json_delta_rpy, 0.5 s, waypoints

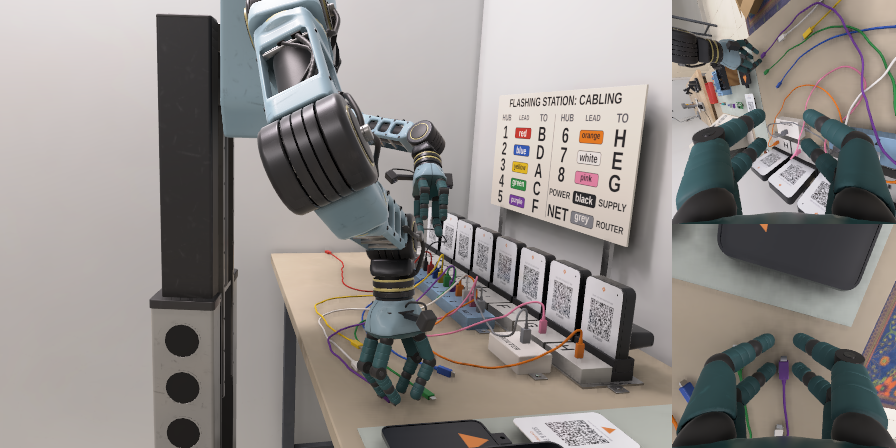R 239 -231 28, 8 -15 -99, -89 -47 0, 18, tips 19 -17 130, 19 17 131, -19 17 131, -19 -17 131. L 327 118 215, -1 -71 -71, 0 71 -71, 38, tips 19 27 131, 19 -27 131, -19 -27 131, -19 28 131. Base. Camera 148 -995 407, -1 98 -18, 100 2 3

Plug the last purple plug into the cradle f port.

{"right": {"position": {"x": -0.1, "y": -0.3, "z": -7.8}, "grip": 0.17, "thumb": {"thumb_x": 0.0, "thumb_y": -0.6, "thumb_z": 0.0}, "index": {"index_x": 0.0, "index_y": 0.5, "index_z": 0.3}, "middle": {"middle_x": 0.0, "middle_y": 1.1, "middle_z": 0.3}, "ring": {"ring_x": 0.0, "ring_y": -0.2, "ring_z": 0.3}}, "left": {"position": {"x": 0.1, "y": -0.1, "z": -0.1}, "grip": 0.35, "thumb": {"thumb_x": 0.0, "thumb_y": 0.6, "thumb_z": 0.3}, "index": {"index_x": 0.0, "index_y": -0.4, "index_z": 0.1}, "middle": {"middle_x": 0.0, "middle_y": -0.3, "middle_z": 0.3}, "ring": {"ring_x": 0.0, "ring_y": -0.1, "ring_z": 0.4}}, "base": {"forward": 0.1, "left": 0.1, "turn_left": 0.0}}
